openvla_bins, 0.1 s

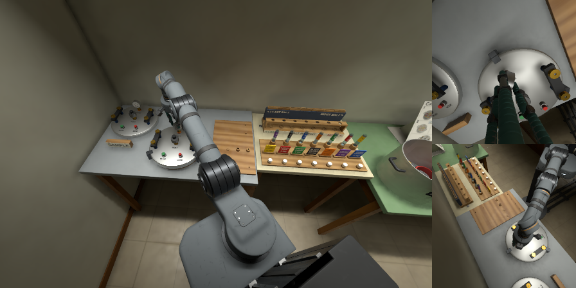R -239 -124 1016, -3 55 84, 100 -4 7, 35. Base. Head -28 51. Camera 836, 0 -63 -78

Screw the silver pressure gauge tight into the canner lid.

130 128 128 125 152 165 62 128 128 128 128 128
